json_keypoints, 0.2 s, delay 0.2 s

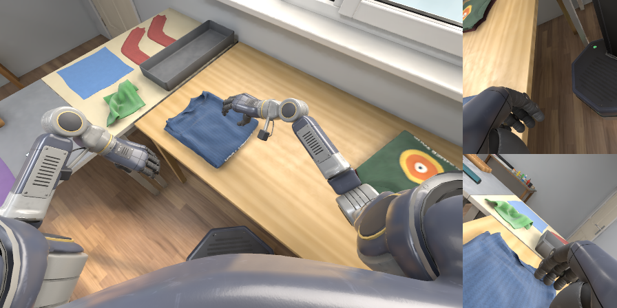R 541 -50 134, 27 33 -91, 51 75 42, 48, tips 15 16 124, 21 79 125, 4 79 125, -12 79 122, -28 81 109. L 352 261 132, 4 13 -99, 25 96 14, 60, tips 15 -10 125, 21 -85 125, 4 -85 125, -13 -85 122, -28 -87 109. Base. Head -5 62. Camera 97 -5 694, 47 -4 -88, -9 -100 0
{"right": {"points": [509.4, -89.7, 242.3, 523.9, -75.4, 119.2, 559.0, -24.5, 148.2], "thumb": [15.0, 15.5, 124.0], "index": [20.9, 78.6, 125.2], "middle": [3.9, 79.0, 125.3], "ring": [-12.3, 79.4, 121.9], "little": [-27.8, 81.2, 109.0]}, "left": {"points": [347.3, 244.6, 250.4, 362.6, 298.8, 137.2, 342.2, 222.2, 126.0], "thumb": [14.7, -9.5, 124.6], "index": [21.2, -84.6, 125.2], "middle": [3.6, -84.5, 125.4], "ring": [-12.7, -85.1, 121.6], "little": [-27.7, -86.7, 109.4]}, "base": [0.0, 0.0, 0.000], "head": [-0.088, 1.082]}

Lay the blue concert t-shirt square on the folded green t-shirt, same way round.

{"right": {"points": [508.5, -154.7, 218.9, 530.0, -132.6, 98.6, 565.8, -89.8, 129.9], "thumb": [15.0, 18.4, 124.1], "index": [20.9, 76.2, 125.2], "middle": [3.9, 77.0, 125.3], "ring": [-12.3, 77.3, 122.0], "little": [-27.8, 80.0, 109.0]}, "left": {"points": [347.3, 244.8, 250.4, 362.6, 299.1, 137.1, 342.2, 222.4, 126.0], "thumb": [14.8, -9.3, 124.6], "ring": [-12.7, -85.3, 121.6], "little": [-27.6, -86.7, 109.4]}, "base": [0.0, 0.1, 0.000]}
